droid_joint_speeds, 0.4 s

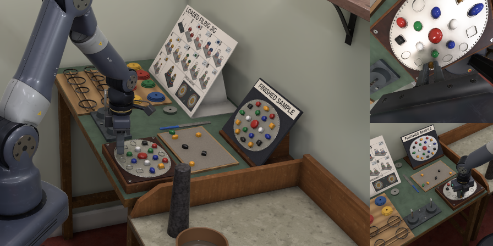R joints 14 37 102 0 40 44, 441 -93 53, 0 0 -100, -85 -52 0, 14. Torso joints 505. Camera -942 -818 972, 83 32 -47, 39 -92 7

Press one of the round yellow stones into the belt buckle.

[0.00, -0.02, -0.01, -0.01, 0.03, 0.03, 0.74, 0.000]
